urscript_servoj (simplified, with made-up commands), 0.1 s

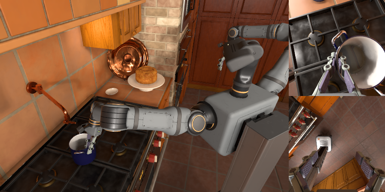R joints 5 146 109 146 -78 11, 402 -336 403, 0 0 -100, 0 -100 0, 106. L joints -28 110 95 83 -78 132, 378 595 141, -24 42 -88, 88 48 -1, 7. Torso joints 814. Camera -344 629 900, 75 -38 -54, -45 -89 0
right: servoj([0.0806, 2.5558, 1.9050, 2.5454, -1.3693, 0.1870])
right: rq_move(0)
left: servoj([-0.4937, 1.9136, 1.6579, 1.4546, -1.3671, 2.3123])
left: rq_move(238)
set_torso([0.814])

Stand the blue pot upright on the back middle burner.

right: servoj([0.0874, 2.5443, 1.9083, 2.5357, -1.3741, 0.1918])
left: servoj([-0.3752, 1.8476, 1.6802, 1.4008, -1.4799, 2.2838])
left: rq_move(254)
